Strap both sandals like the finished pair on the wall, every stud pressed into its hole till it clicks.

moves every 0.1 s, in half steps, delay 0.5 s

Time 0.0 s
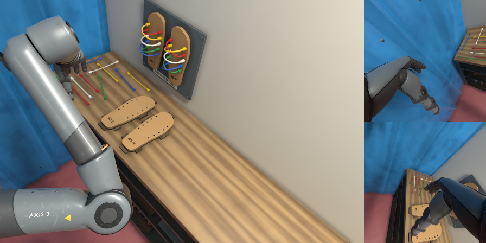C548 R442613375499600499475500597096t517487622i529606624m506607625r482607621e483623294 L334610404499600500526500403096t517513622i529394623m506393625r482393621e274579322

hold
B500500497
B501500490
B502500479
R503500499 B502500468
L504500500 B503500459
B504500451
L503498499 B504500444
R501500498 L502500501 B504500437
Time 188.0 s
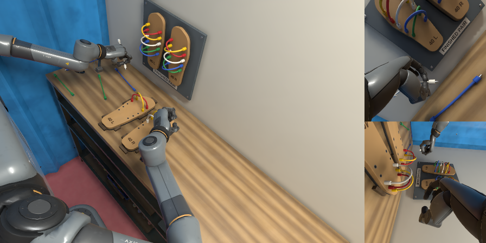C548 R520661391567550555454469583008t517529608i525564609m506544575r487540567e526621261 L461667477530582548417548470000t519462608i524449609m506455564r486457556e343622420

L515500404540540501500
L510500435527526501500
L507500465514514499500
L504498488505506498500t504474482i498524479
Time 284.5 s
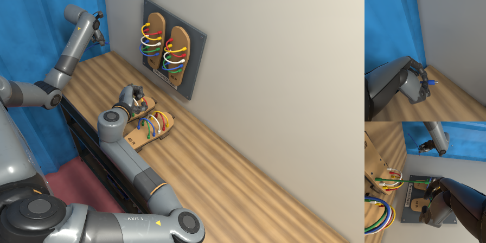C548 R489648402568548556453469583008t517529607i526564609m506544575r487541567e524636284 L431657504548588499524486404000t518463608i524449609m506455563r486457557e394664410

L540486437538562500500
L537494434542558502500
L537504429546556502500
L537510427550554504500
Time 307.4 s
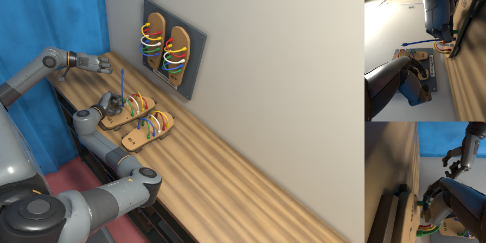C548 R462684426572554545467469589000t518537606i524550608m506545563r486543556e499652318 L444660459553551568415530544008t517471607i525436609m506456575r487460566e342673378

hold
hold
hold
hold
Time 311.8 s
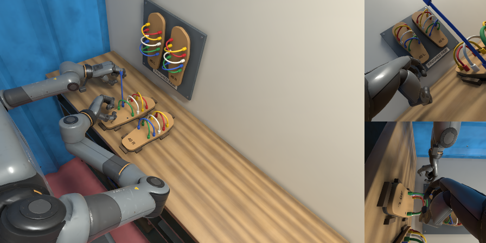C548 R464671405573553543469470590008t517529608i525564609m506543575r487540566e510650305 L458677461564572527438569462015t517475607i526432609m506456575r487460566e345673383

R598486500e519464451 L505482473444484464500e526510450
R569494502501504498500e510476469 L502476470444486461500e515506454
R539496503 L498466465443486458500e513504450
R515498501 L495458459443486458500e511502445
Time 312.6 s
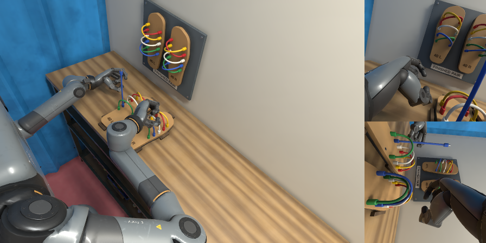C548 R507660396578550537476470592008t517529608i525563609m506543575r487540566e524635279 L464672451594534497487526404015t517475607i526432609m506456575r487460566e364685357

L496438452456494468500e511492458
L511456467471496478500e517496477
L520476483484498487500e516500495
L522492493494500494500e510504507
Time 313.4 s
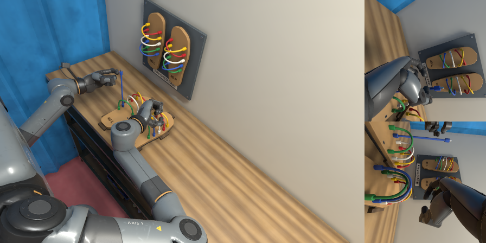C548 R508660396578550537476469592008t517529608i525563609m506543575r487540566e524634279 L462646431598481505497458409015t517475607i526432609m506456575r487460566e370683337

L500502496504500497500e487498500
L500502491510500494500e476496499
L498502490511500492500e474496498
L498500490510500494500e478496499
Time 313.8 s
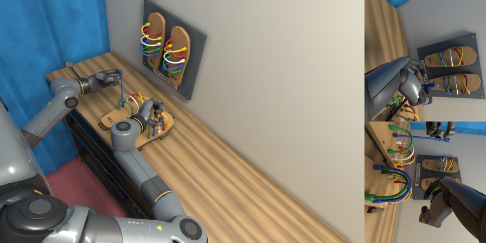C548 R508660396578550537476469592008t517529608i525563609m506543575r487540566e524635279 L465646431598480505496457410015t517475607i526432609m506456575r487460566e371683338

L498500495506500497500
hold
hold
hold
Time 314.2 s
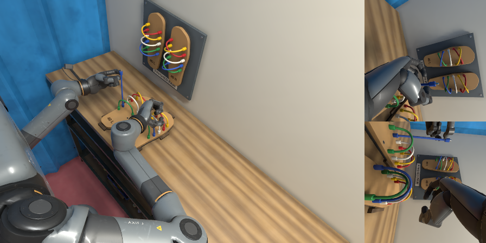C548 R508660396578550537476469592008t517529608i525563609m506543575r487540566e524635279 L465646430597477504495461408015t517475607i526432609m506456575r487460566e367683338

L507498499t500495500i500505500
L512498499e503502511
L511500501i500505500e497502514
L506502501t500498500i500505500e496502512
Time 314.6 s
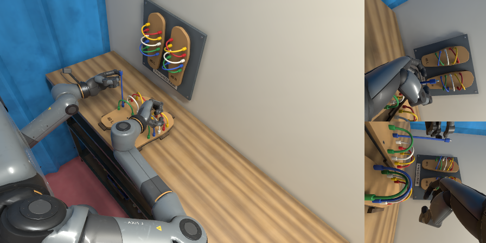C548 R508660396578550537476469592008t517529608i525563609m506543575r487540566e524635279 L465646429597475503494465407015t517475607i526432609m506456575r487460566e365682338

Li500505500
Lt500498500i500505500
Lt500497500i500505500
Lt500497500i500505500
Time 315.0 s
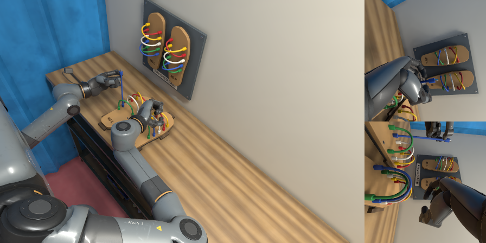C548 R508660396578550537476469592008t517529608i525563609m506543575r487540566e524634279 L466646429597475503494465407008t517471607i525437609m506456575r487460566e365683340

Lt500496500i500505500
Lt500496500i500505500
Lt500496500i500505499
Lt500495500i500505499
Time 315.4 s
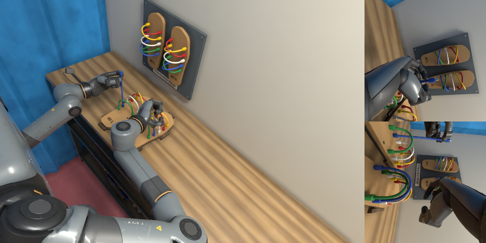C548 R508660396578550537476469592008t517529608i525563609m506543575r487540566e524635279 L467646429597475503494465407003t517469608i525443609m506456575r487460566e365683340

Lt500499499i500501499
Lt501488493i499511492m500500498r500500499
Lt503477486i498521483m500500497r500500497
Lt505471480i498526476
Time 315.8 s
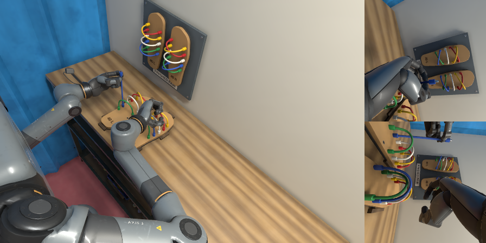C548 R508660396578550537476469592008t517529608i525563609m506543575r487540566e524635279 L467646429597475503494465407000t517466608i524448610m506456575r487460566e365683340

Lt505472481i498524478m500500497r500500497
Lm500500497r500500497
Lm500500497r500500497
Lm500500497r500500497
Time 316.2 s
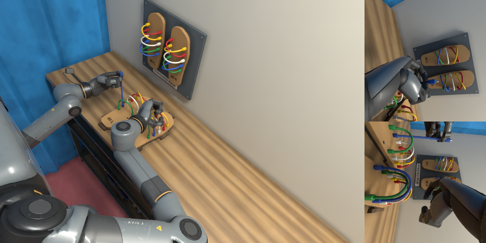C548 R508660396578550537476469592008t517529608i525563609m506543575r487540566e524635279 L467646429597475503494465407000t518464607i524450608m506456574r487460565e365683340

Lm500500497r500500497
Lm500500497
Lm500500497r500499498
Lm500500497
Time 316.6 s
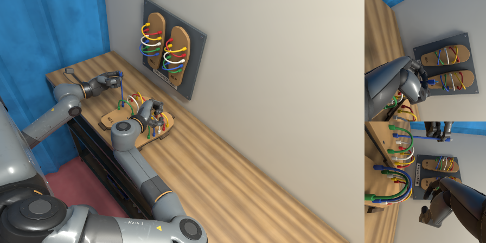C548 R508660396578550537476469592008t517529608i525563609m506543575r487540566e524635279 L467646429597475503494465407000t518463607i524450608m506456570r487460561e365683340

Lr500499499
L500498500t503481488i499516486m500500501r500500501
Lt500498497i500498497m500500506r500501505e493500510
Lt499511500i501484500m500500509r500501508
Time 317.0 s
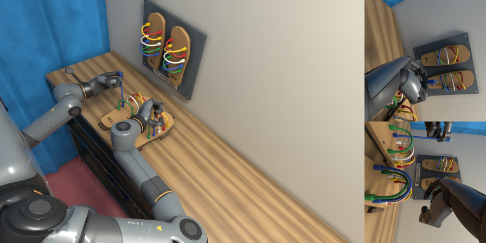C548 R508660396578550537476469592008t517529608i525563609m506543575r487540566e524635279 L467646429597475503494465407000t518463607i524450608m506456566r487459558e365683340

L500498500t499514501i502482501m500501508r500501508
Lt500515502i502482501m500500505
Lt500506501i500494501r500500502
Lt500501500
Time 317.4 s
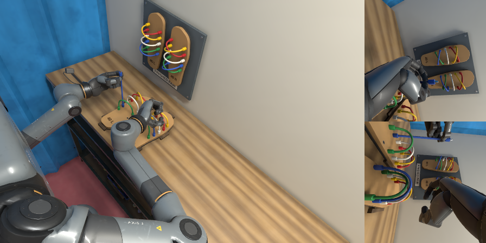C548 R508660396578550537476469592008t517529608i525563609m506543575r487540566e524635279 L467646429597475503494465407000t518463607i524449608m506456567r487459559e364683341

L497500501t500498500
L488500501i500502500
L482500500i500501500e471494507
L487498500e477496508
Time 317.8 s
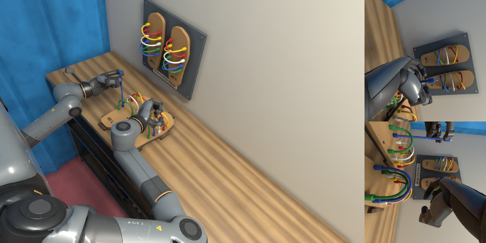C548 R508660396578550537476469592008t517529608i525563609m506543575r487540566e524635279 L467646429597475503494465407018t517478608i526429608m506457575r487460567e364683342

Le492498503
L500500500
hold
hold
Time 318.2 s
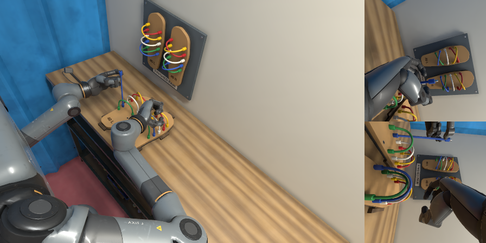C548 R508660396578550537476469592008t517529608i525563609m506543575r487540566e524635279 L465646429597475503494465407015t517476608i526432609m506456575r487460567e361682342

hold
L513502500498500504500t500498500i500503500e507506513
L525504500498500508500t500496500i499505500e511508526
L521502500e506506523
